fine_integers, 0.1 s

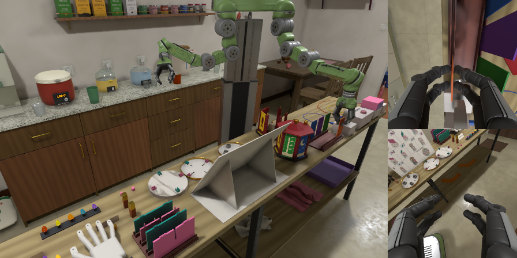R 290 -610 285, 70 -6 -71, -23 -96 -15, 45, tips 18 -30 147, 18 30 147, -18 30 147, -18 -30 147. L 658 347 112, 4 2 -100, -86 -50 -4, 5, tips 18 10 147, 18 -11 147, -18 -12 146, -18 10 147. Base. Camera 1762 -649 709, -88 13 -46, 15 99 0
29037,-60969,28455,-28260,4195,-11792,4463,1842,-3044,14687,1842,3019,14681,-1842,3040,14680,-1842,-3020,14680,65754,34727,11179,-26946,15472,-345,545,1831,1031,14654,1842,-1114,14668,-1842,-1191,14637,-1842,1017,14705,0,0,0

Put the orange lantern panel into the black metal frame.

29028,-60982,28450,-28254,4196,-11796,4509,1842,-3105,14712,1842,3053,14687,-1842,3073,14686,-1842,-3054,14686,65764,34727,11178,-26947,15471,-343,15,1831,531,14653,1842,-614,14668,-1842,-790,14637,-1842,417,14605,-6,6,0
